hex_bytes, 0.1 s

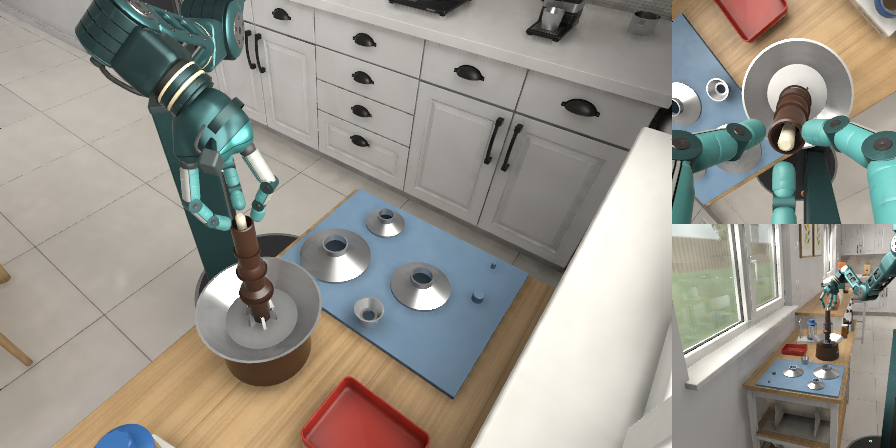R -129 391 417, 14 98 -13, -95 17 25, 32, tips 0 -25 152, 21 12 152, -21 12 152. Base. Camera 750, 0 71 71, 100 0 0

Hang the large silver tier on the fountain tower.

7FC7FB7D5800800800C77800800800800800800800800800800800800
